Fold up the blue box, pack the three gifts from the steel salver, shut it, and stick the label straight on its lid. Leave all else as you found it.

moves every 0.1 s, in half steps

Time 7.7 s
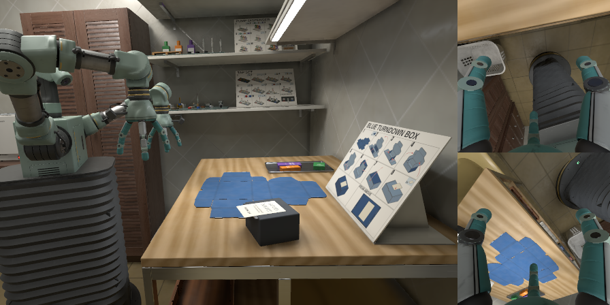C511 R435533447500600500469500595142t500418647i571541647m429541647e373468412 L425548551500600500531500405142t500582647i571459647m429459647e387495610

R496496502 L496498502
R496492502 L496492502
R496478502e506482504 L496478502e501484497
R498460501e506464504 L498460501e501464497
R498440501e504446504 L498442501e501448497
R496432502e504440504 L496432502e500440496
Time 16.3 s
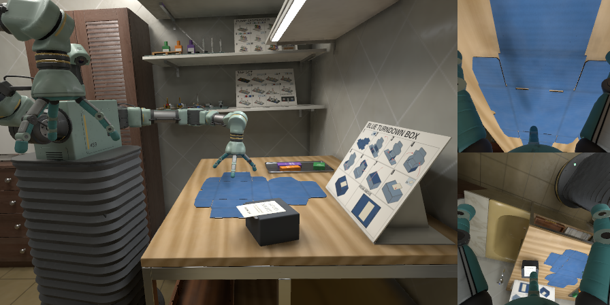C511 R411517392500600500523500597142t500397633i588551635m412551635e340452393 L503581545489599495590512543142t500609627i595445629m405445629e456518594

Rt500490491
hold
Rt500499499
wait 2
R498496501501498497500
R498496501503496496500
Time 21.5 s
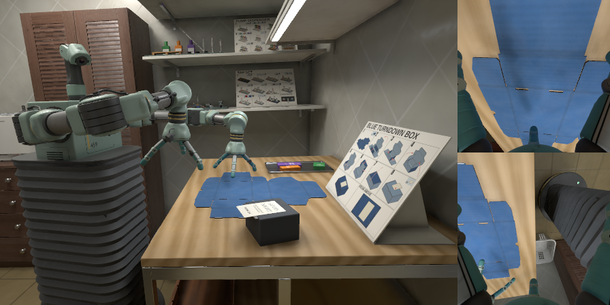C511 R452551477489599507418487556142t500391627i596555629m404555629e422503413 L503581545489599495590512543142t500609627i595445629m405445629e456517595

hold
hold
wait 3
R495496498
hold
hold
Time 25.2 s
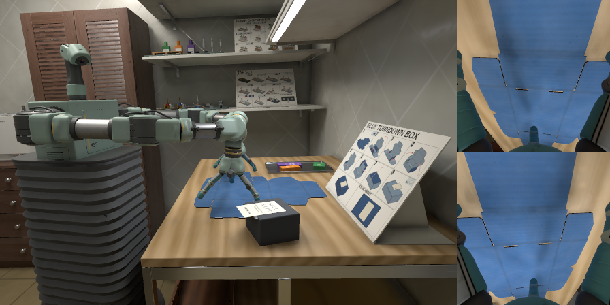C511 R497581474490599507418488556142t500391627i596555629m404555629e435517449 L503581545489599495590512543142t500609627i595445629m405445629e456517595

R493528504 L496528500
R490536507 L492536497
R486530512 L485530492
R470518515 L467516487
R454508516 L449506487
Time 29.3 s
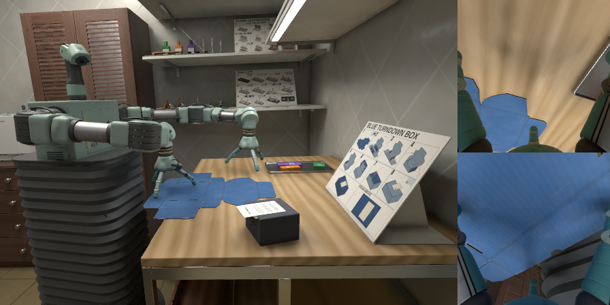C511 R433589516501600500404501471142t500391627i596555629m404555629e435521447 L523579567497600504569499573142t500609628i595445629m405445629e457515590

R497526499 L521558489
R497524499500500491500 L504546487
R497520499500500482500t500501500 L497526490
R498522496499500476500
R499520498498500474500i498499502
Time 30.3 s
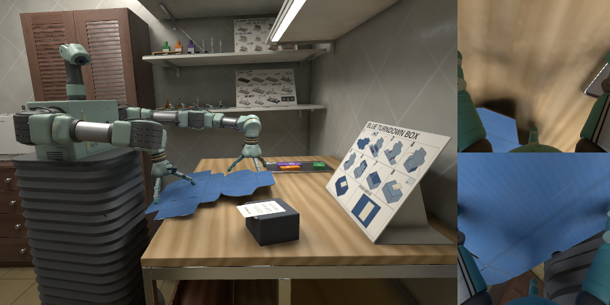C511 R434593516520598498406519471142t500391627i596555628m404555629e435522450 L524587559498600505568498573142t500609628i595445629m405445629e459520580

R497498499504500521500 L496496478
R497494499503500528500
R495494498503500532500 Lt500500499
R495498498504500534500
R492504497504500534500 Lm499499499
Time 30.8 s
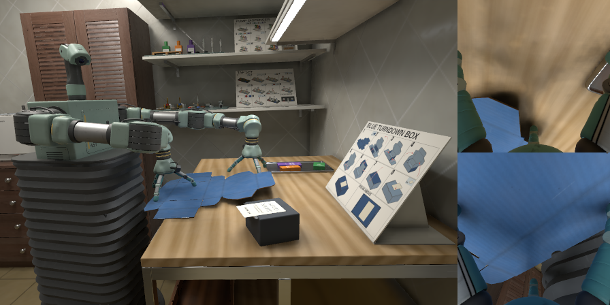C511 R434591516504600500404504471142t500391627i595555629m404555629e435522448 L524587557498600505568498573142t500608627i595445629m405445630e459520579

R490508498503500528500
Lm499499498
Ri499499501 Lm499499498
Lm498499497
hold
R492516497t500502501 Lm496498496
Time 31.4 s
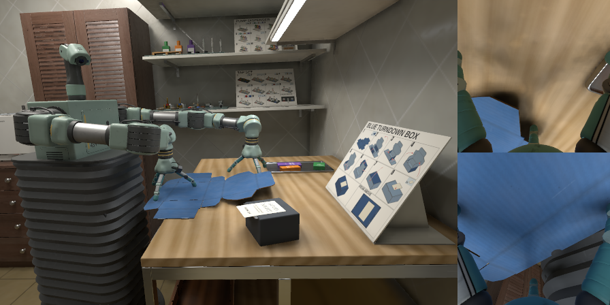C511 R433590517500600502404500471142t500390627i596555628m404555629e434523446 L524587557498600505568498573142t500608627i595445629m407446630e459520579

L493480499m496497496
L485442501499504498500m496497495
L473402500497508499500m496497496
L461378502496510497500m496497496
L447372502496510500500m495497495
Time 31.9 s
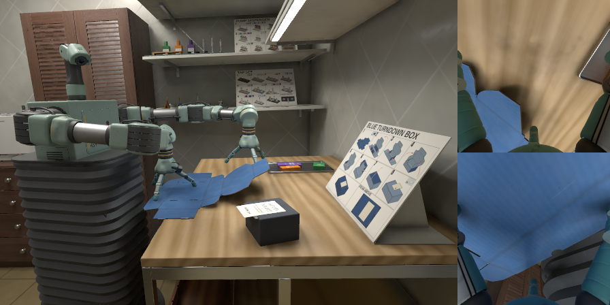C511 R433590517500600502404501472142t500391627i596555628m404555629e434523446 L520573557499600504571498571142t500608627i595445629m404445629e458513586

L434376502496510500500m497497496
L422382501496512500500
L409392501496512500500
L400402501496512500500
L389414502496512502500e463466570
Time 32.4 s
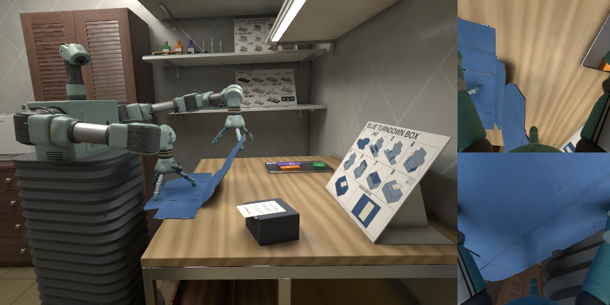C511 R433590517500600502404501472142t500391627i596555628m404555629e434523446 L504551558500600502576499565142t500608627i595445629m404445628e452500602

Rt500502502 L382426501498510501500
Ri498500502 L373440501498510501500
L369454501498508501500
L366468500
Rt500503502 L382480501m498498497
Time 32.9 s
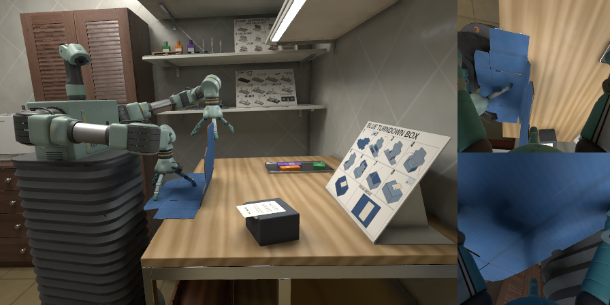C511 R433591517500600502404501472142t500390627i596555628m404555629e434523446 L479540559501600501579499561142t500608627i595445629m404445628e444496616

Ri497499502 L426490499
Ri496499502 L486498498
Rt500503502 L552504496
L598512495
Rt500504502 L622524497500496500500
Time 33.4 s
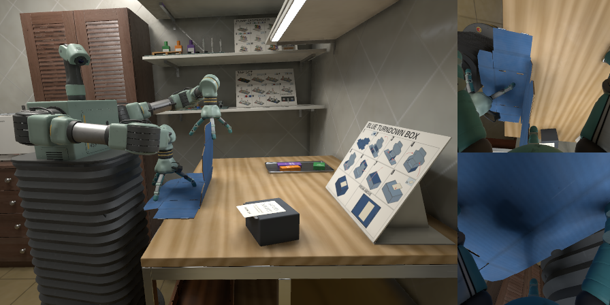C511 R433590517500600502404500471142t500390627i595555629m404555629e434523446 L482541558499600500579500561142t500608627i595445629m405445629e444496617

Ri498500501 L629536498502494499500
L624550498504492498500
Ri499500500 L620562498504490498500
Rt500503502 L610576496504490498500
L592574496504490498500
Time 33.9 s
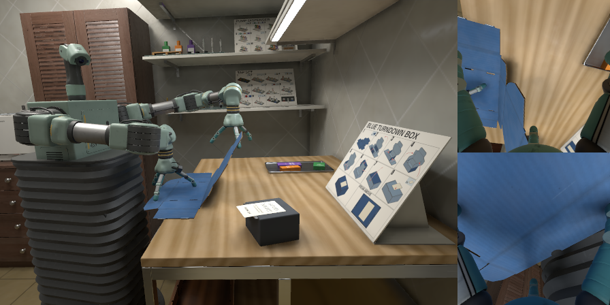C511 R434590517500600502404501471142t500391627i594555629m404555629e435523446 L506552558499600502575500566142t500608627i595445629m405445629e452500603

Ri500499500 L559552497m496498496
L529526499
Lm498499498
hold
Lm501500500
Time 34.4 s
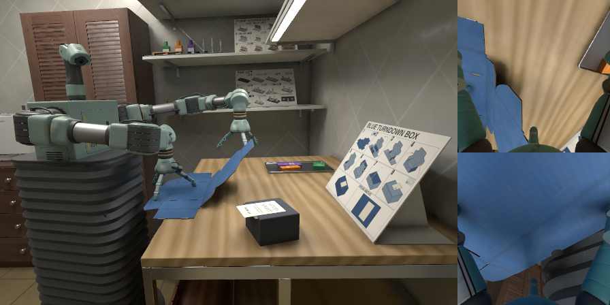C511 R433590517500600502404501471142t500391627i595555629m404555629e435523446 L512558558499600503574499567142t500608627i595445629m404444628e455503597

R492514497 Lm500500501
R492494497i501500500
R493468495
R498450470495510512500
R505442439494522505500t500503502e492468448 Lm501501500
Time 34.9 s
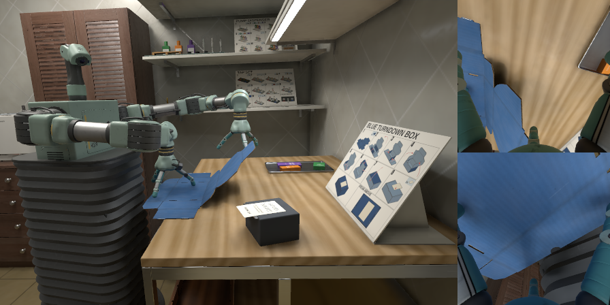C511 R433586515496600500404496473142t500394628i596555629m404555629e435521446 L512558558499600503574499567142t500608627i595445629m404444629e455503597

R514450403491538500500t500499500
R520466383489546496500t500497499
R523476372487550496500t500497498
R524482369487552496500
R524484369487552496500
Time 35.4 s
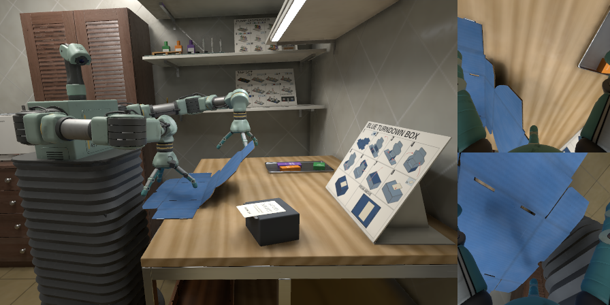C511 R438580491497600494400498506142t500391627i596555629m404555629e430515428 L512558558500600503574499567142t500608627i595445629m405446629e455503597

R524484369486552494500
R524482369486552494500
R524482369486552494500
R524482369486552494500
R524484369486552494500
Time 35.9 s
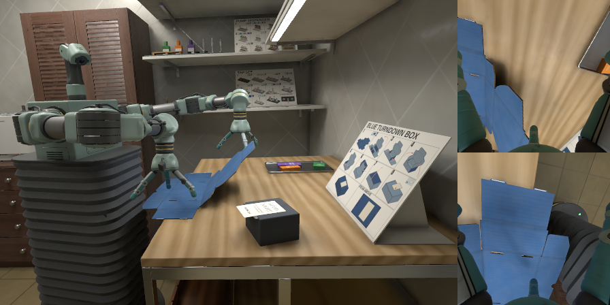C511 R443577464497599485409504542142t500391627i596555629m404555629e420511409 L512558558500600503574499567142t500608627i595445629m405446629e455503597

R523494381487546493500
R520508396488540495500
R512526427493526495500
R504536455495516498500
R500542478
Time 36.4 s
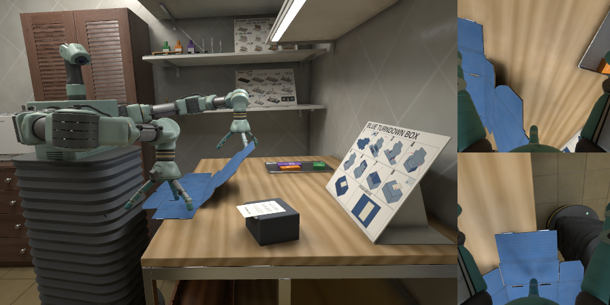C511 R447580447496598480421510561142t500391627i596555629m404555629e412511399 L512558558500600503574499567142t500608627i595445629m405446629e455503597

R497542490
R497542495499500498500
R496542497 L496494500
R496536497 L471472501500504500500m499499499
Rm502498502 L440446501498508501500
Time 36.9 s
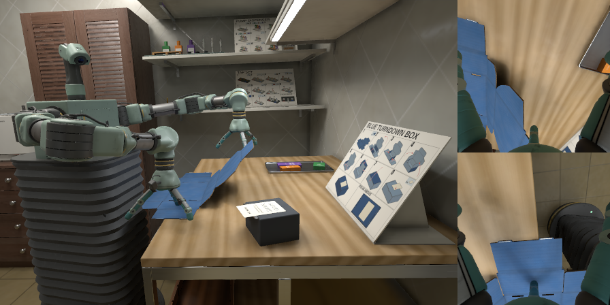C511 R447586445499599484422509562142t500391627i596555629m402557626e410516397 L510556558500600503574498567142t500608627i595445629m405446629e454503598

L408428504497512499500
Rm504497504 L389424506496512500500m499499499
R495518503m504496504 L377434508496512500500
Rm504496504 L371446506496510502500m499499499
Rm504496504 L375472505499510503500
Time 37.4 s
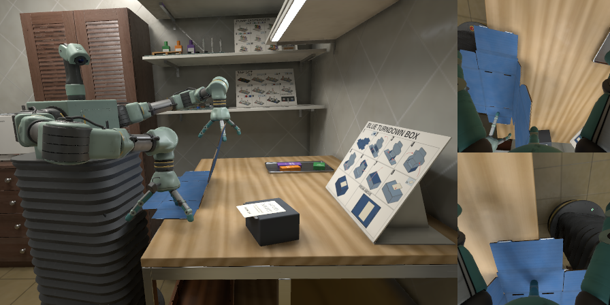C511 R447587446499599487422508561142t500391627i596555629m404556627e409517396 L487542559501600500579499561142t500608627i595445629m404445628e446496613

Rm504496504 L384500505501514502500
L408542508504522503500m501499500
Rm504496504 L437582513505530502500
Rm504495504 L462610514505528502500
L475620513504520500500
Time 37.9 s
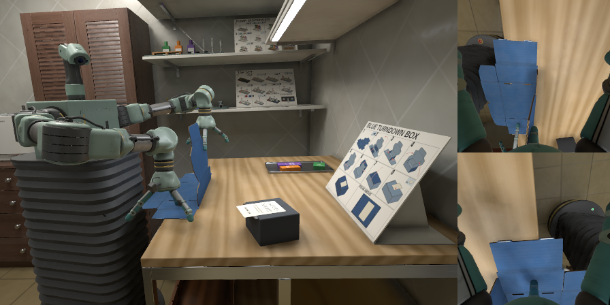C511 R447587446499599487421507561142t500391627i596555629m404556628e409517396 L472554561500600503588498548142t500608627i595445629m404445629e441502622

L479614508503512501500
Rm504495504 L483602506m500498500
L484586504
Rm504495504 L483574502
L476562501m504500503
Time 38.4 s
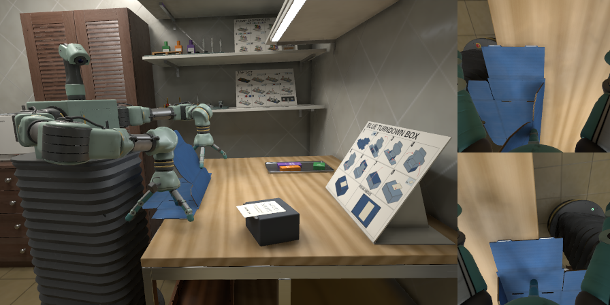C511 R447586446499599487421507561142t500391627i596555629m404555628e409517396 L469574562500600503589499545142t500608627i595445629m401443625e440513624

L470554502m505501503
L474538502m506502504
L482522500m506502504
hold
Lm504500502
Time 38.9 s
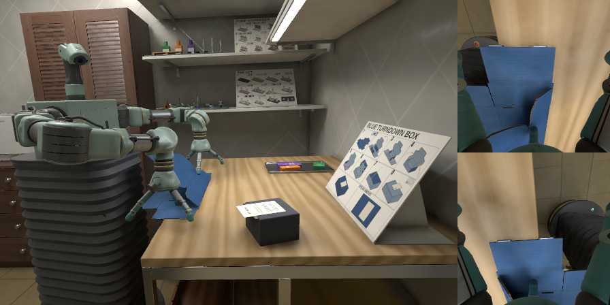C511 R447586446499599487421507561142t500391627i596555629m404555628e409517396 L465579562500600501589499546142t500608627i595445629m404446629e439517626

hold
Rm505495505 L497506504
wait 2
L504500504
L525488510m504499502
L547478517m504498501
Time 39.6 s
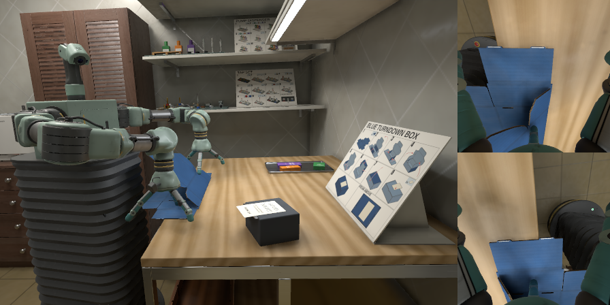C511 R447587446499599487421507561142t500391627i596555629m404555628e409517396 L467579563500600501589499545142t500608627i595445629m406445630e438517626

Rm506495505 L563476522
L568482529
L564496539m498499498
L556508550m497499497
L547516559m496498497
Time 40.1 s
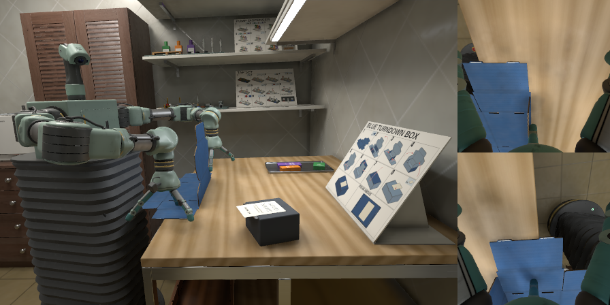C511 R447586446499599487421507561142t500391627i596555629m405555628e409517396 L480577570500600503589499545142t500608627i595445629m409446631e440515625

Rm505495505 L537518555m495498496
L521512538m495498496
L510506520
L503500505m498500499
Lm499500500
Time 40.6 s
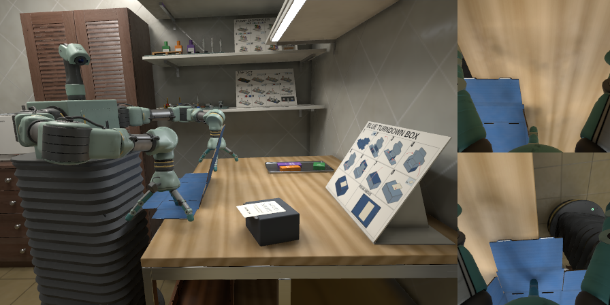C511 R447586446499599487421507561142t500391627i596555629m404555628e409517396 L483580576500600504589499545142t500608627i595445629m404444628e438515627

hold
hold
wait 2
L500498496
hold
hold
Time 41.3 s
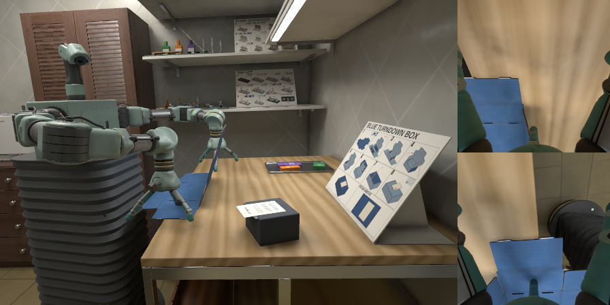C511 R447586446499599487421507561142t500391627i596555629m404555628e409517396 L484580576500600504589498545142t500608627i595445629m404444629e438515627

hold
R496494500 L500496518t500497504i498501502m503502502
R496470502m506494506 L502494535497500499500t500488510i489506507m511506507
R497446504 L504492552496500500500t500488510i489507508m511507508
R498428505 L504492556t500487509i491506506m509505506
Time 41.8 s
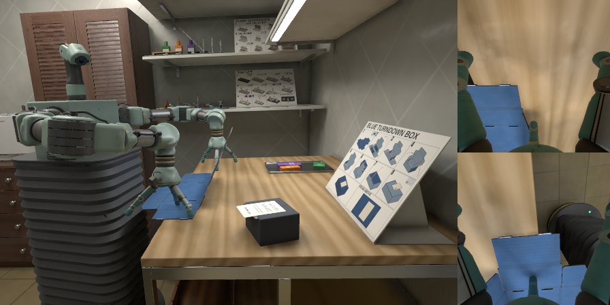C511 R447582446497598482421509561142t500391627i596555629m409551633e411514397 L485579581500600502589499545142t500597637i586450636m414450636e435515630

R497418508m499501499 L503492559496500500500t500488508i491505507m509505507
R496420506m496504496 L503492555t500489507i489506508m512507509
R497442504m495505496 L503494537497500499500t500491506i489506508m511506508
Rm497503497 Lt500492504i489506506m511507506
L500496504t500493502i490506504m511507503
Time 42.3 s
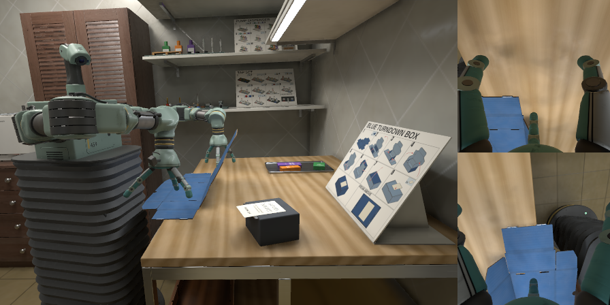C511 R447570447497598479421511561142t500391627i596555629m405555629e412504399 L485578590500600500589500545142t500582646i572458645m429459646e431515634

Lt500494501i491505502m510506501
Lt500495500i489506501m511506500
Lt500495500i490506500m510506500
Lt500493500i490506500m511506500
Lt500490500i491505500m511506500
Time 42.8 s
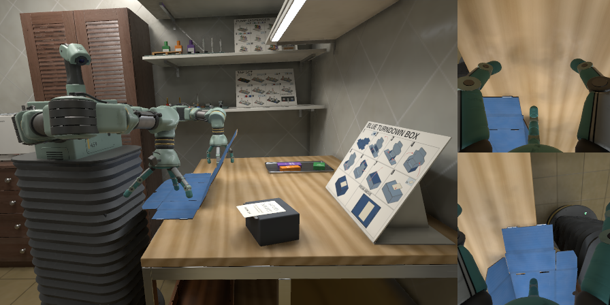C511 R447570447497598479421510561142t500391627i596555629m405555629e412504400 L485578590500600500589500545117t500572647i556468647m445469647e431515634

R499498498 L495498498t500491500i490506500m511506500
R501500497 Lt500492500i490506500m511506500
Lt500492500i490506500m511506500
Lt500491500i490506500m510506500
R497498499 Lt500491500i490506500m510506500
